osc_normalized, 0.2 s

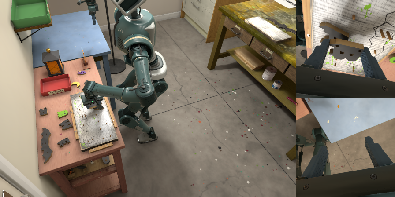R 285 -389 228, 0 0 -100, -1 -100 0, 70. L 340 332 74, 9 -30 -95, 97 24 1, 60. Base. Camera 190 1178 1027, -14 -65 -74, -98 20 1

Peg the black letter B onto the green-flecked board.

[0.000, 0.000, 0.000, 0.000, 0.000, 0.000, -0.28, -0.098, 0.321, -0.024, -0.011, -0.001, -0.019, 0.10, 0.000, 0.000, 0.000]
